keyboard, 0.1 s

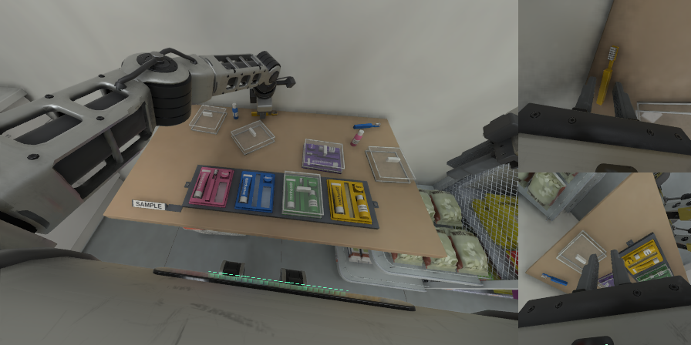R 413 294 207, -15 98 9, -53 0 -85, 21. L 13 418 556, -2 92 39, 4 39 -92, 29. Base. Head 7 56. Camera 430, 0 83 55, 100 0 0

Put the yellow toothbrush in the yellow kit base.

L> f1
